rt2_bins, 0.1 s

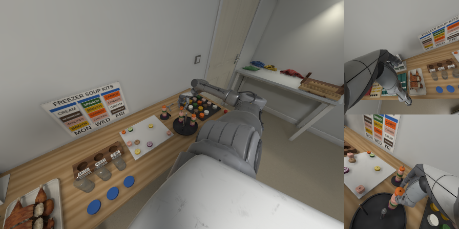R 394 -727 176, 2 29 -96, 100 -6 0, 15, tips 15 29 134, 16 72 136, 7 47 71, -11 45 63. L 473 118 636, 0 0 -100, -100 0 0, 104, tips 9 10 133, 25 -112 135, 6 -113 135, -11 -113 131. Base. Head -59 43. Camera 96 -74 764, 37 -63 -68, -86 -51 0

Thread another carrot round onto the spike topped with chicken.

0 128 128 120 128 128 128 255 128 128 128 128 128 128 128 128 128 128 128 128 128 128 128 128 128 128 0 128 128 128 128 128 128 128 128 128 128 128 128 128 128 128 128 128
